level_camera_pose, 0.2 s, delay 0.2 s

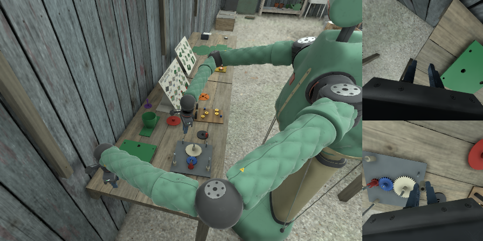R 36 824 855, -5 100 -1, -24 0 97, 17. L -296 823 496, 0 100 0, -9 0 100, 30. Base. Camera 944, 1 66 75, 100 -2 0
R509706464495600499476500597017 L426706374500600500491500600030 B500500500

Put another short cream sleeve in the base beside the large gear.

R507708460495600499476500597000
